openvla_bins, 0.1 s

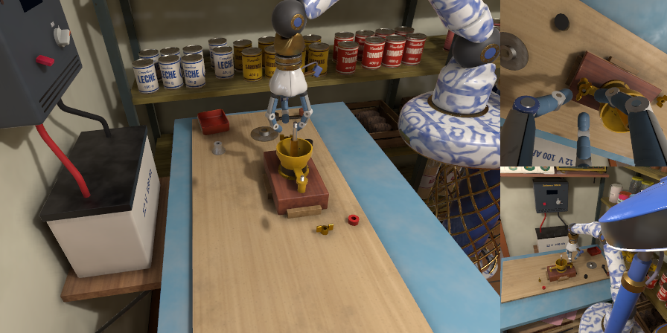R 93 -108 870, 5 80 59, 7 59 -81, 35, tips 0 -26 147, 22 13 146, -22 13 147. Base. Camera 593, -5 -80 -60

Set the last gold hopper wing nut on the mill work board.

128 131 130 129 133 133 64 128 128 128 128 128 128 128 128 128 128 128 128
